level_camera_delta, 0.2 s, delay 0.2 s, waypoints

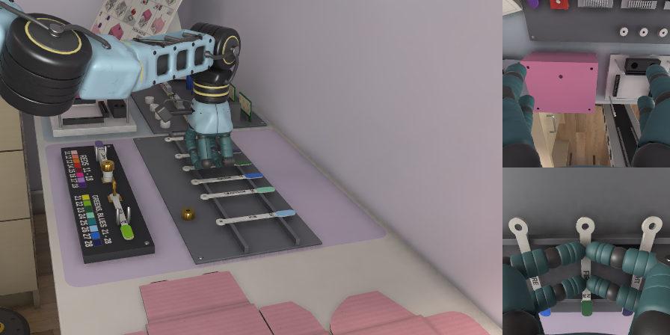R -44 429 878, 0 100 0, -37 0 93, 0, tips 19 -8 109, 19 8 109, -19 8 109, -19 -8 109. L -259 192 1292, 0 100 0, 38 0 -92, 112, tips 19 66 131, 19 -66 131, -19 -66 131, -19 66 131. Base. Camera 1216, 3 43 90, 100 -8 0

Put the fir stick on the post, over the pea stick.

R496488493500500500500t500503498i500495497m500496497r500505497 L500500500 B500500500
